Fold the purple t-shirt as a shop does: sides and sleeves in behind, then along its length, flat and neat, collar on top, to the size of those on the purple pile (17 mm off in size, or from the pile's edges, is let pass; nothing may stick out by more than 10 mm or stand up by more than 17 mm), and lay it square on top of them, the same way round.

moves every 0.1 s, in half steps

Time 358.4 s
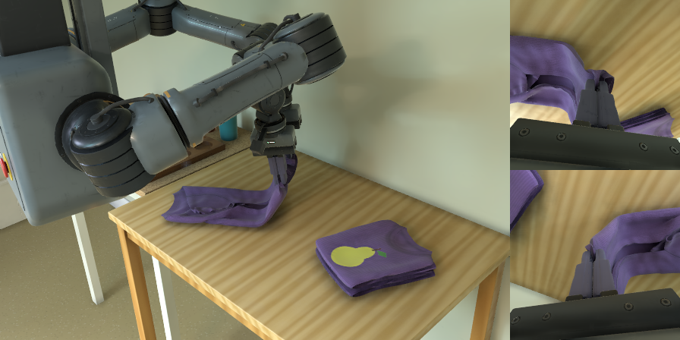C528 R504662537512599504402511519005e516564470 L509662567511599494598488481005e436574598

R470480505 L470480505499500496500
R469480507500500498500 L468482505
R465482508e479474520 L467484508500500498500
R463486508500500498500e473464523 L465486508499502496500
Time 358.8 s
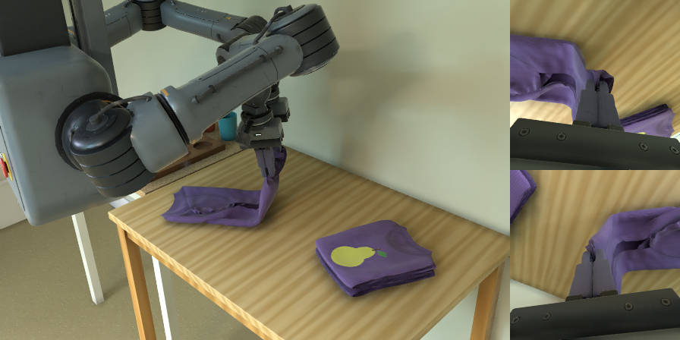C528 R497657539514599504403513519005e513560473 L502658568513599494597486481005e429572604

R461492509e475476522 L461492509
R459498507500500498500 L457498509498500498500
R455500508 L455500510498500498500
R453500510 L453500510499500496500
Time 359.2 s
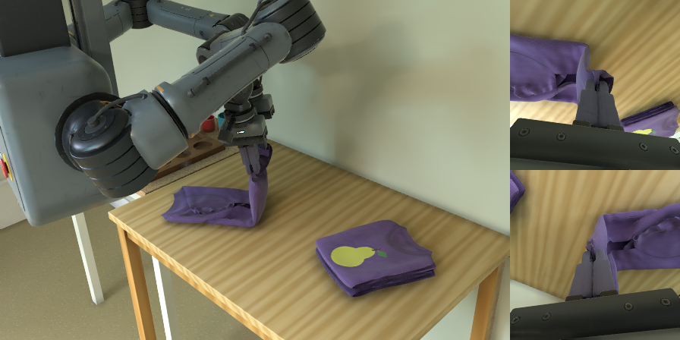C528 R488656540515599504403514519005e508557478 L493657570515599493597483481005e420572610

R451502510 L451504510e455498524
R449504511 L451504510500500498500
R449506511 L451504510500500498500
R451508510 L449508511500500498500
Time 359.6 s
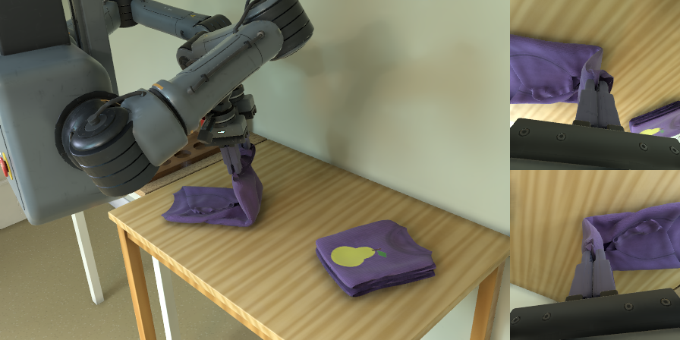C528 R477657543515599504403514519005e504558485 L482657572518598493596481481005e409572615

R453510508 L451510508
R455512510 L455514510500500498500
R457518509500500502500 L457520509
R457526509 L457526507500500498500
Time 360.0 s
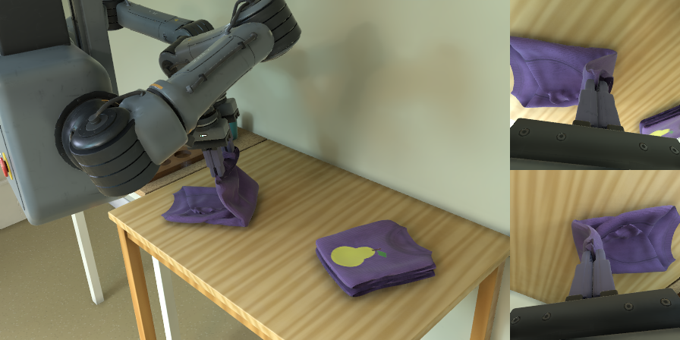C528 R467660545515599504403513519005e499561491 L472660574519598493596480481005e400575619

R459532507500500502500 L459532507
R461536507501500504500e482520523 L461536507500500498500
R465536508e483522521 L465536508499500496500
R467536508e489536520 L467536508e467516508
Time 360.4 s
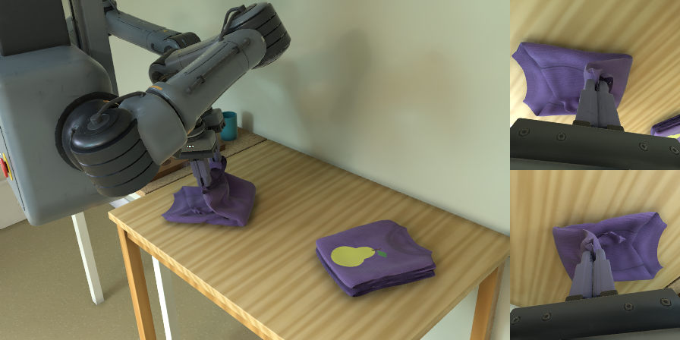C528 R458668547513599505403511519005e495566497 L463668576521597492596478481005e391580621

R468534505502498502500 L470534505
R472530505 L475532506500500498500
R476530504500500502500 L474530504
R479528506 L474528504500500498500
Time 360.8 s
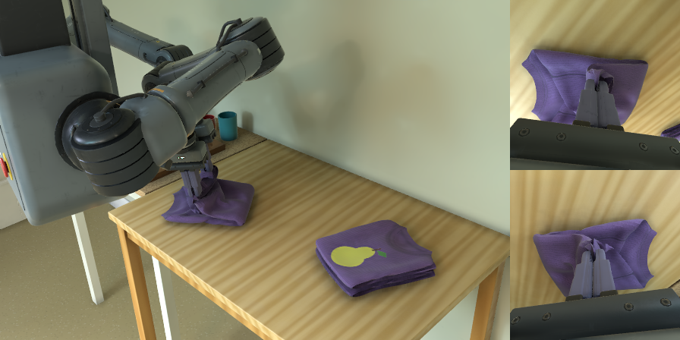C528 R452675548511599505402510519005e493573501 L457675577522597492596477481005e385584622

R479528506500500502500 L481528505
R480528503500500502500 L483528505
R484526503500500502500 L484526503
R484524503500500502500e495530507 L484524503500500498500
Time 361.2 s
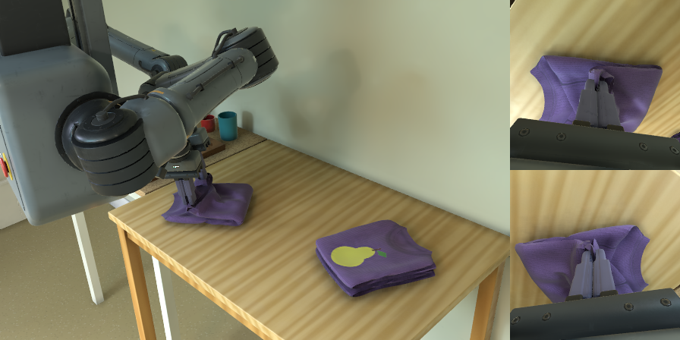C528 R448681549510599505402509519005e490577503 L453681578522597492595477481005e381587623

R486522502500500502500e501536504 L489522504
R489520504e502530502 L488522502
R492518503500500502500 L490520502
R492516501 L490516502
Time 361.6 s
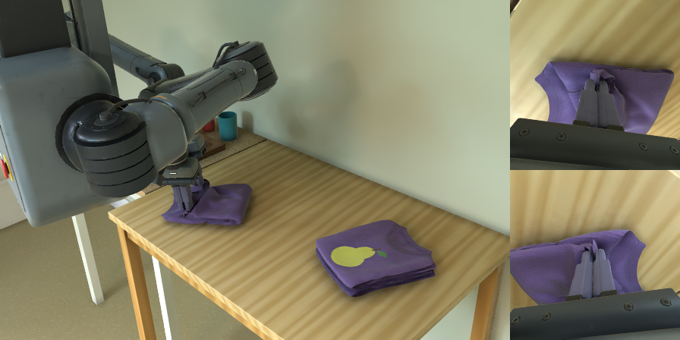C528 R445686549509599506402507519005e490584504 L451686579523597492595476481005e378590623

R494508501 L494508501
hold
hold
L502500500
hold
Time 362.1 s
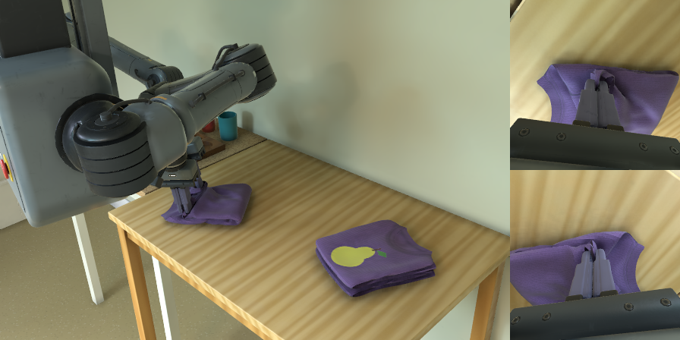C528 R445687550508599506402507519005e489585504 L450687579523597492595476481005e377590623

R500500500500500500512 L500500500500500500513
R496498499500500502500 L496498501500500502500
R492498499501500504524 L492496501501500504525
R488498502501500506500 L488496502501500506500e506486501
R486498502 L487498504501500508500e508490501
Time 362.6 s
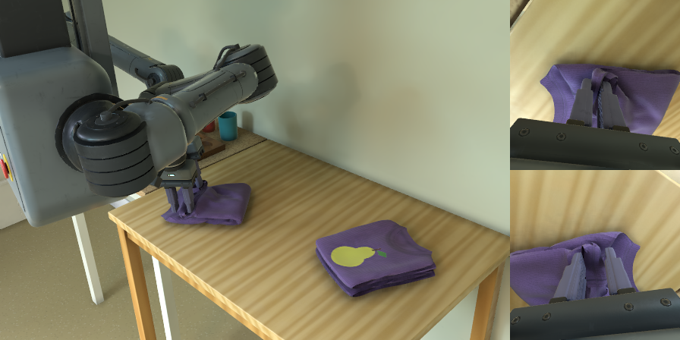C528 R443686550506600506402505519029e490585504 L448687579521598492596478481020e378589623

R486500502501500504500 L489498504502500510500e513496502
R486502502501500506500 L486500502502500510500e513496502
R488502502e506514499 L488502502501500508500
R488504502500500502500e500520502 L488504502501500506500
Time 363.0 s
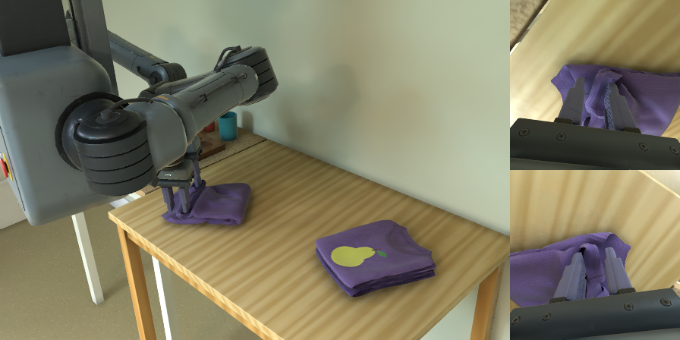C528 R440686550503600507402501519029e490587504 L446687580514599493597485481030e380588623

R488504502501500504500e502514500 L486504502501500506500
R488504502e500510500 L486504502501500508500
R489504504501500504500 L488504502501500508500
R487502504 L488502502501500506500
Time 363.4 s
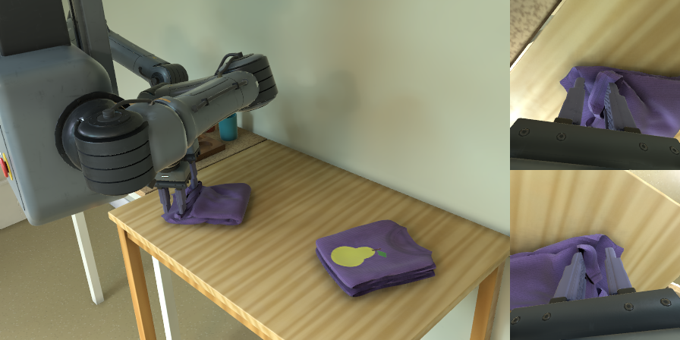C528 R438687551500600507402499519029e490589504 L443687580509599494598490481030e382588623

R486502502501500504500 L486502502501500506500
R484502503501500504500 L484502503501500508500
R484500503501500504500 L486502502501500508500
R484500503501500504503e502516498 L486500502501500508500
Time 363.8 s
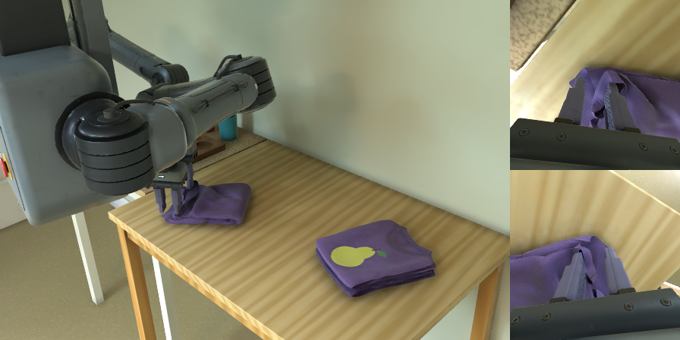C528 R434688551498600508402496519029e489590504 L440688581504600495598495481030e383588622

R482500503501500504500 L482500503504500510500
R484500503501500504500 L482498503502500510503
R484498503501500506500 L487498504502500510500
R488496502 L490498504501500508500
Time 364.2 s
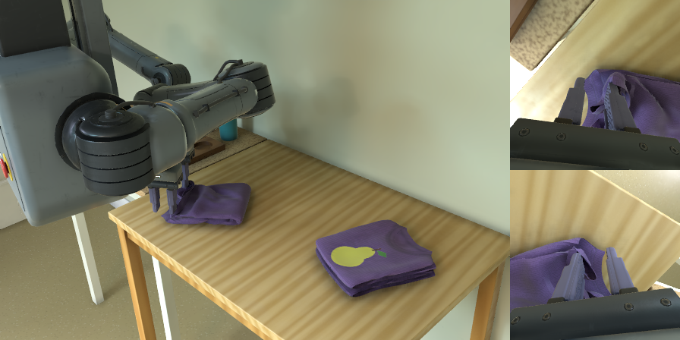C528 R431687552494599508402492519032e489593504 L436688581497600497598502481030e385587622

R498490500501500504500 L496490501501500506500
R504480499 L502480500501500506500
R510466498 L510466498
R514456498 L516454497498500502500
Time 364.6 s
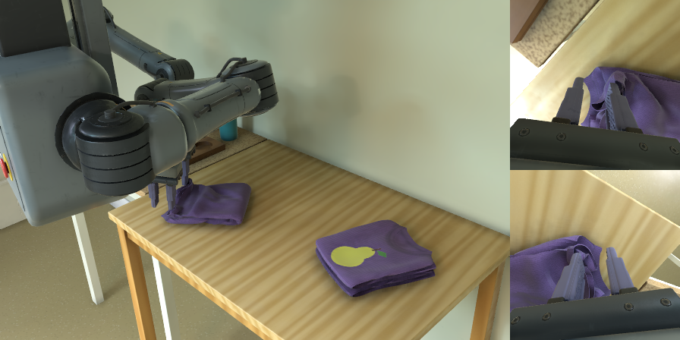C528 R431683552492599509402491519032e491591503 L437683581493600497598506481033e387585622

R518454497500500502500 L518452497499500504500e518464497
R520458497 L520458497499500504500e525454494
R526470496 L525468494499500504500e531462493
R528480495500500502500 L527480493499500504500e537470490
